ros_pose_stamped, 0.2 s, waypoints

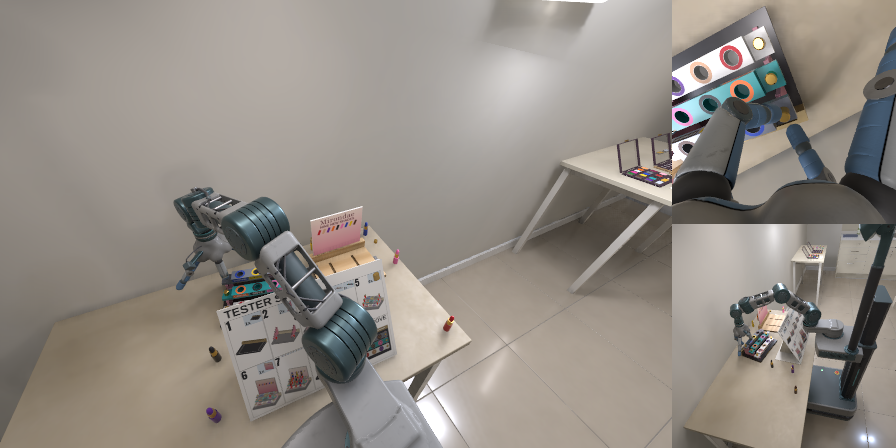R 654 233 130, 0 0 -100, 99 15 0, 15, tips 0 -17 158, 124 0 138, 0 17 158, -124 0 138. Base. Camera 17 126 759, 70 -33 -63, -43 -90 0
pose: {position: {x: 0.6537, y: 0.2329, z: 0.1296}, orientation: {x: 0.651, y: 0.759, z: -0.002, w: 0.001}}
gripper: {position: 0.0152}
thumb: {thumb_x: 0.0000, thumb_y: -0.0169, thumb_z: 0.1575}
index: {index_x: 0.1240, index_y: 0.0000, index_z: 0.1382}
middle: {middle_x: 0.0000, middle_y: 0.0173, middle_z: 0.1576}
ring: {ring_x: -0.1239, ring_y: 0.0000, ring_z: 0.1383}
base: {forward: 0.0000, left: 0.0000, turn_left: 0.000}

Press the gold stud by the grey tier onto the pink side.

gripper: {position: 0.0063}
thumb: {thumb_x: 0.0000, thumb_y: -0.0119, thumb_z: 0.1575}
index: {index_x: 0.1242, index_y: 0.0000, index_z: 0.1376}
middle: {middle_x: 0.0000, middle_y: 0.0123, middle_z: 0.1576}
ring: {ring_x: -0.1245, ring_y: 0.0000, ring_z: 0.1382}
